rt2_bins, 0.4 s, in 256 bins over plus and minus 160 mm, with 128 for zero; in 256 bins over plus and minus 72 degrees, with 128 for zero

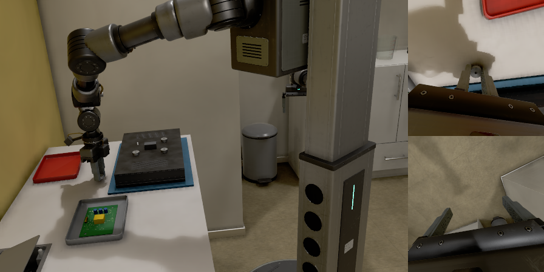R 425 -503 24, 0 0 -100, 74 68 0, 110. L 503 468 20, -1 0 -100, 56 -83 0, 23. Base. Camera -717 955 645, 73 -57 -37, -63 -77 -6

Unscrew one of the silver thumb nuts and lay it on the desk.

0 128 128 128 128 128 128 0 128 128 125 128 128 128 209 128 128 128
